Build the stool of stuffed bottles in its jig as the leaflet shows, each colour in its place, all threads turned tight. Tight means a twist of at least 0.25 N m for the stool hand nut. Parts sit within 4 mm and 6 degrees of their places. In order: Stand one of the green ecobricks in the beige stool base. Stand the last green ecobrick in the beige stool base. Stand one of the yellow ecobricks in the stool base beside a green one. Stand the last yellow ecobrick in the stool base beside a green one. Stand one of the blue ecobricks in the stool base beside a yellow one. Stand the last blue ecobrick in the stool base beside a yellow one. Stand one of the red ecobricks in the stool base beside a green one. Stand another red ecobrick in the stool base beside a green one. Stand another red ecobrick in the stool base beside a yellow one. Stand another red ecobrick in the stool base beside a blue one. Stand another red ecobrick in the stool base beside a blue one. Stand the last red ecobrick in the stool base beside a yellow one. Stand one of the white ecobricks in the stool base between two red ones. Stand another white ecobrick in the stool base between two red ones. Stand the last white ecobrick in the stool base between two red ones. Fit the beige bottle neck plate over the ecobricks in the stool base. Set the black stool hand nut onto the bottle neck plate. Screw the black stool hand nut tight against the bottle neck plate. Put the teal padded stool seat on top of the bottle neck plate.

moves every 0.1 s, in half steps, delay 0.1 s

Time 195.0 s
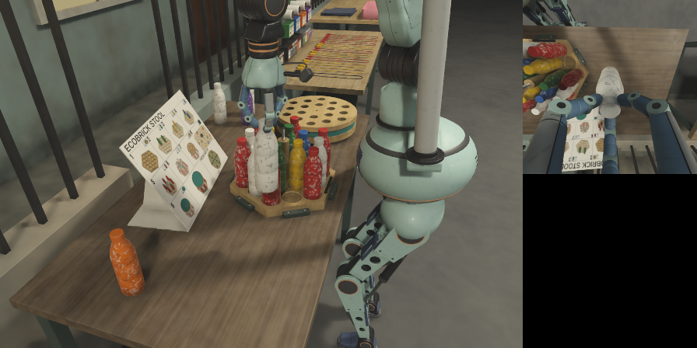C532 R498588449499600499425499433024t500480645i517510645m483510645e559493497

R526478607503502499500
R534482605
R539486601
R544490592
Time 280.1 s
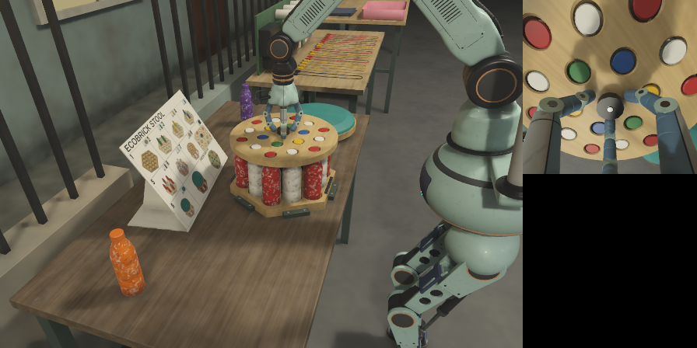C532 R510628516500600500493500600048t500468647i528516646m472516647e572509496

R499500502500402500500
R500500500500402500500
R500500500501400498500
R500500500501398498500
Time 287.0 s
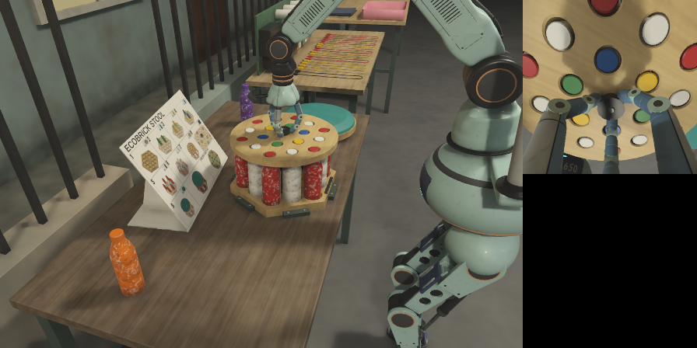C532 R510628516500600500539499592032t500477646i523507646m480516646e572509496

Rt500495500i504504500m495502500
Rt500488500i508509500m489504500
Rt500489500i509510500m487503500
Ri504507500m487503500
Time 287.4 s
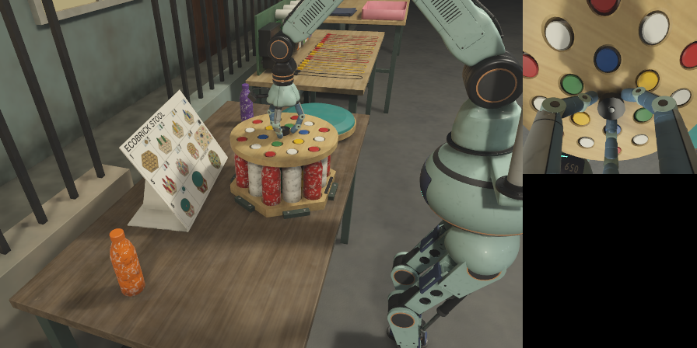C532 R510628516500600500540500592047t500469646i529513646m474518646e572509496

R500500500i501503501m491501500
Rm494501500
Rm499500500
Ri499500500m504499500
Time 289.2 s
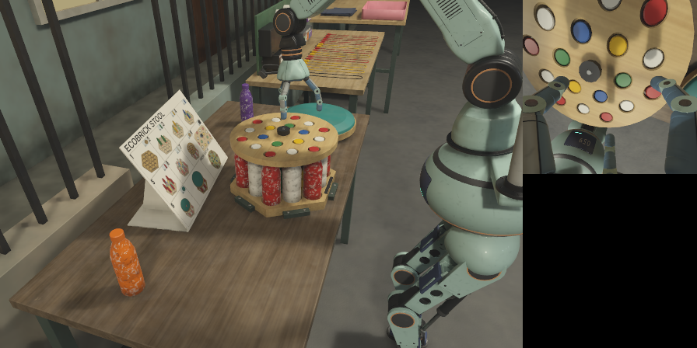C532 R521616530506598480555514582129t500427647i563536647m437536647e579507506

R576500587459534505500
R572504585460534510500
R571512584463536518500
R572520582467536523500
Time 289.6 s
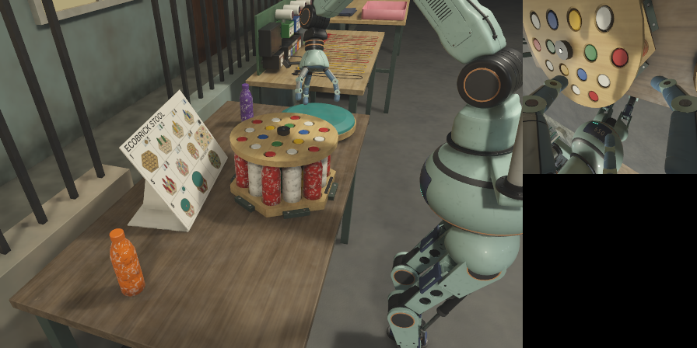C532 R537615549493586449572539557130t500426647i563536647m437536647e585513525

R574526581471536528500
R573530580477536531500
R574538581482538533500
R575542579486538534500
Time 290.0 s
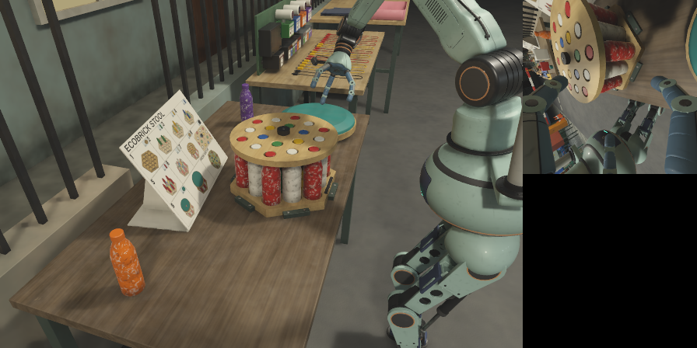C532 R551620567461568438572564525130t500426647i563536647m437537647e598522543

R576544573491536534500
R580548571498536533500
R582550567501536532500
R584550564502534530500
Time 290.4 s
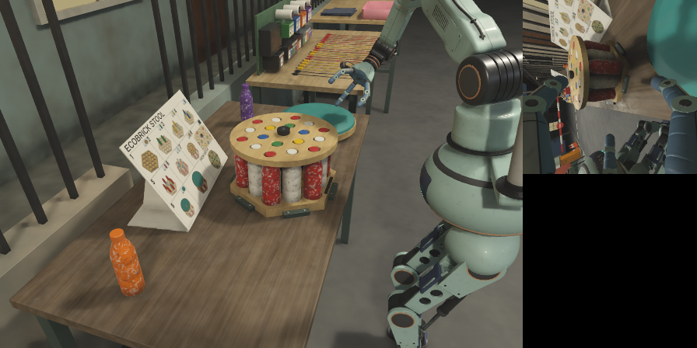C532 R567629584429549449557582502130t500426647i563536647m437537647e615535557

R585550557505534528500
R587550554508534527500
R589550550511534526500
R586550547513534523500
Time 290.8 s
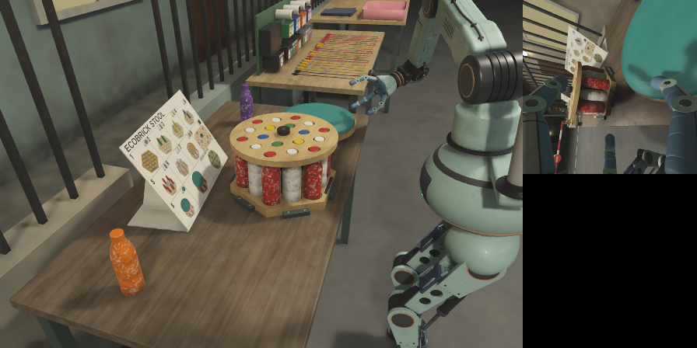C532 R586639599409532472535593492130t500426647i563536647m437537647e633550566

R577550539513534523500
R556550530511530522500
R528560524507518513500
R501564514503506504500
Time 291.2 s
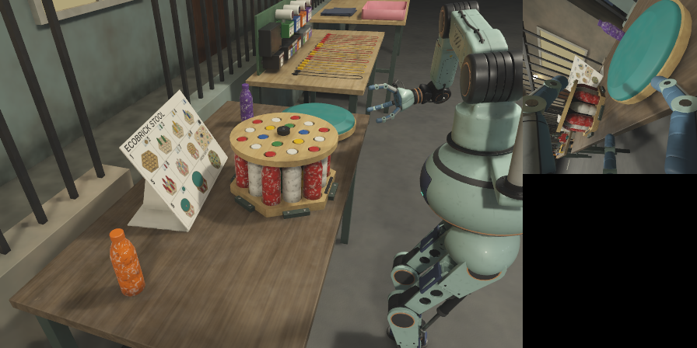C532 R602650609401516498516599495130t500426647i563536647m437537647e648567568

R487554507
R485536503
R491516500
hold
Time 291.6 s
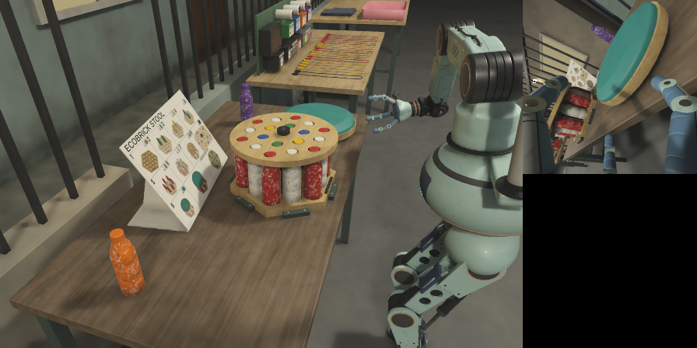C532 R601661611401514500514599496130t500426647i563536647m437537647e648579569

R500500500
hold
hold
R497500501
R486504501
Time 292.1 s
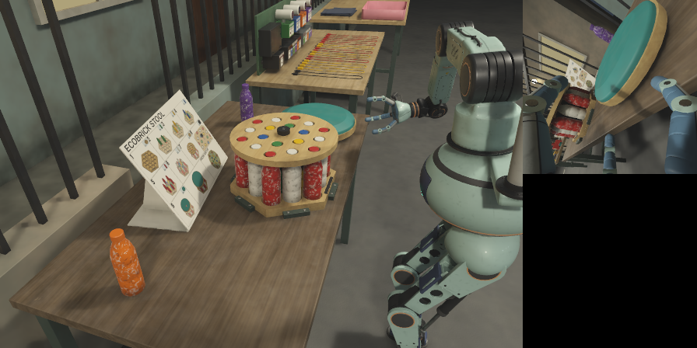C532 R601662611401515500514599496130t500426647i563536647m437537647e648579569

R475510505
R469512506
R467512507503500499500
R473510504
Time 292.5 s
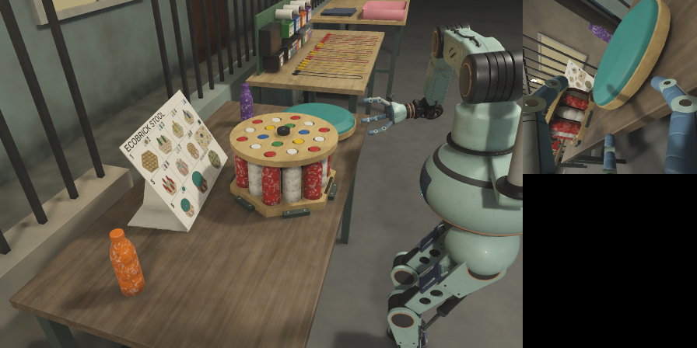C532 R596663612401514500514599496130t500426647i563536647m437537647e645581569

R481510501
hold
hold
hold
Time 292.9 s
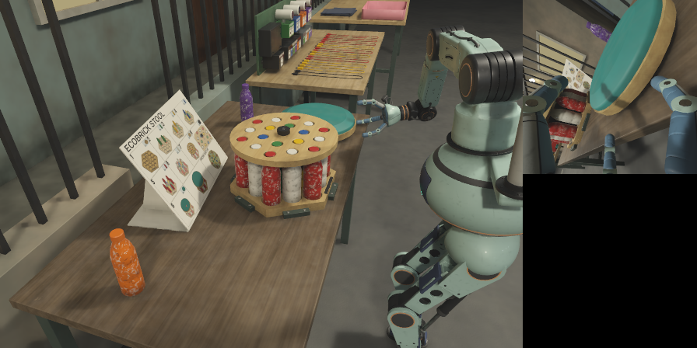C532 R592666612401515500515599497130t500426647i563536647m437537647e642582569

R500500500
R500504500499502502500
R499508502
R502508501
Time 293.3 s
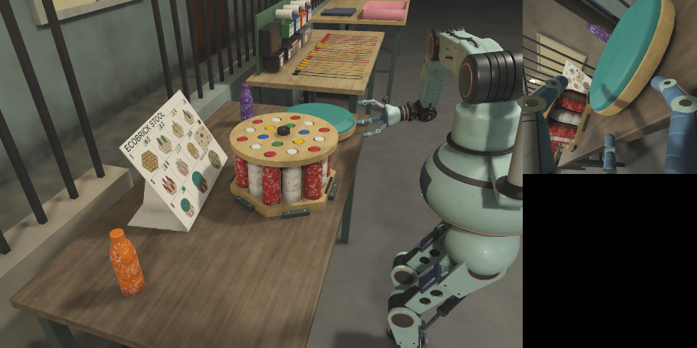C532 R592666613401514501514599496130t500426647i563536647m437537647e642583569

R500508500
R500508500
R500508500
hold
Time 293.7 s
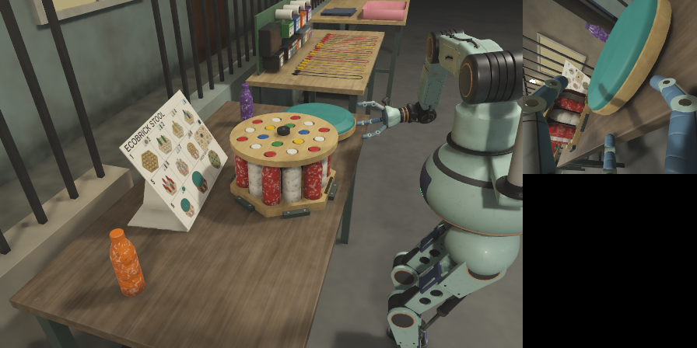C532 R592668613401514501514599497129t500426647i563534647m437537647e642585569

R500500500
Ri501505499
Ri501505499
Ri501505499
Ri501506499
hold
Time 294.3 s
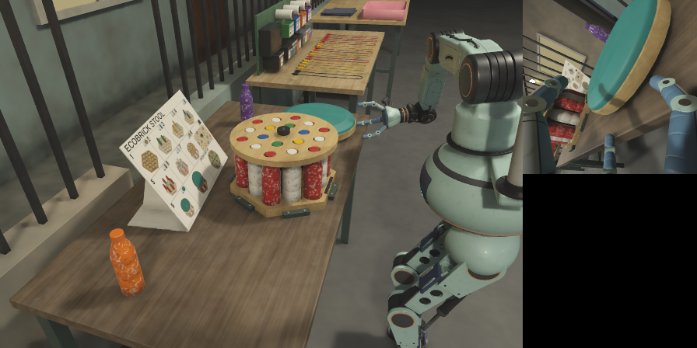C532 R592668613401514501514599497129t500426647i563534647m437537647e642585569

R497500501
R488502501498500499500i501506498
R478502499i502506498
R470502500i502507498
R470502500
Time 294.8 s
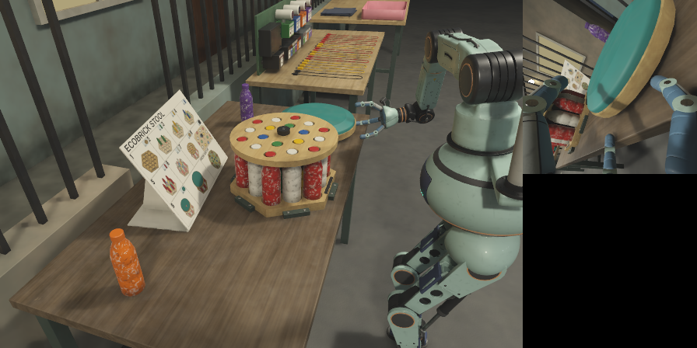C532 R589667613401514501514599497130t500426647i563535646m437537647e641584569

R470504500497498501500
R471502498499498502500i500506500
R481500497505500503500
R489496494513500505500i499506500
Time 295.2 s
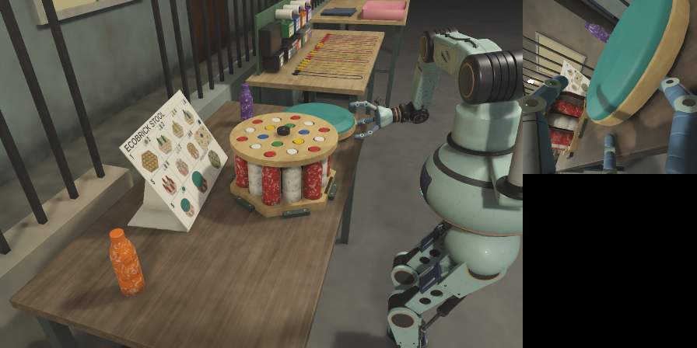C532 R584667613401514502514599498132t500426647i565538646m437537647e637584570

R495492493515500506500i498504500
R497488494517502507500i498500501
R497488494517504507500i496499502
R496490495513508505500i496496502
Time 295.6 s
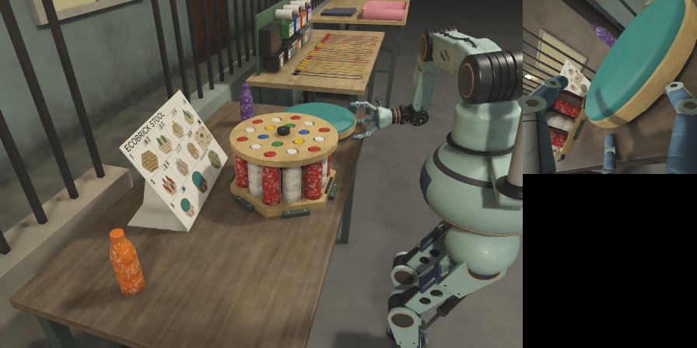C532 R583666611401510505510599510134t500426647i565546645m437537647e636583570

R490496497508514502500i495494502
R487498500504518502500i496492502
R485498499502522501500i497491502
R485500499500524500500i498490502
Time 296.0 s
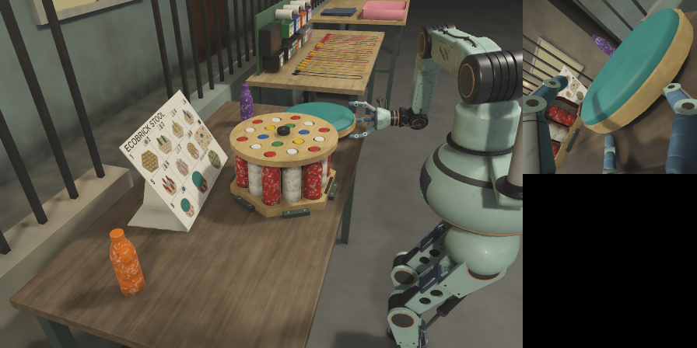C532 R581665611402507518509599513132t500426647i561545646m437537647e635580570

R485500499499524502500i499490502
R484500500499524502500i499491502
R483500502499526502500i500490502
R482500504498528504500i500490501
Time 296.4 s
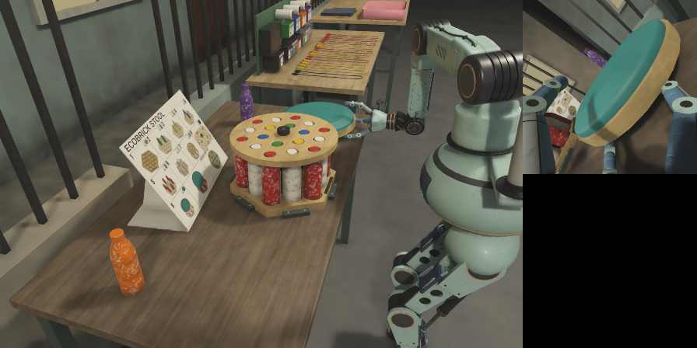C532 R578665612407507536511599509130t500427647i562539647m437537647e630577570

R485500503497526505500i500490501
R489498503495522504500i500492501
R494496506489512508500
R501494507484504512500
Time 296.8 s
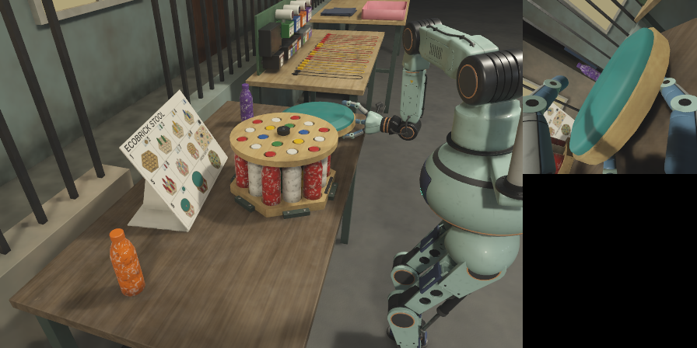C532 R576665613414505552508600503129t500427647i563534647m437537647e623577570

R503494506484500512500i499495500
R504496505485500510500i499497500
R504502505484500509500i500501500
R503506504486498509500i501505499m500497500
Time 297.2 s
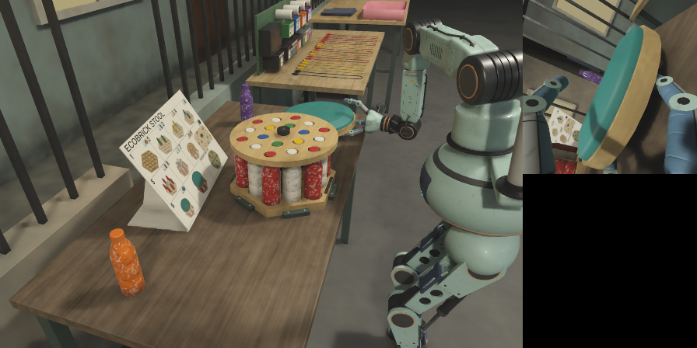C532 R576664615414504552499600491128t500427647i562530647m437539646e623577570

R500506504491494504500i501506499m500496501
R496504507495488502500
R493502508498484499500m499496501
R492500507501480498500m500495501
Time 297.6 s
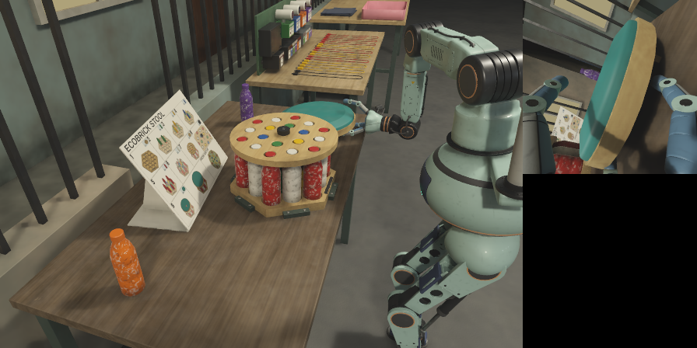C532 R576665616411504546497599486130t500427647i563535647m437538646e624579570

R490500506501480498500i500502500
R490500506501482498500i500501500
R494500503504488497500
R496500498507496495500t500505500i496498500m504495500
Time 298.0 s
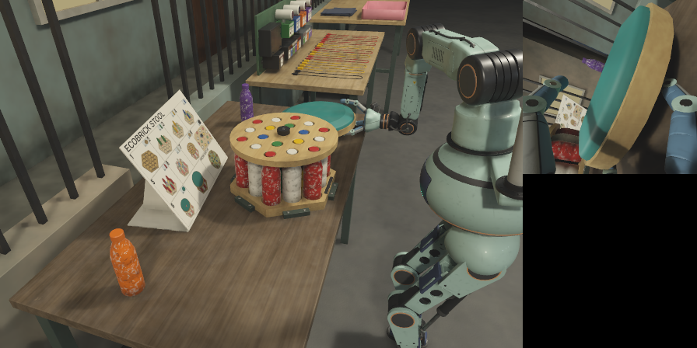C532 R573666617406504533500599488131t500427647i563536647m436537647e626581570

R497500496510500494500m504497500
R497500496507500495500i496498500m504498500
R499500497507500495500t500502500i496498500m505497500
R498500499505500496500t500502500i496498500
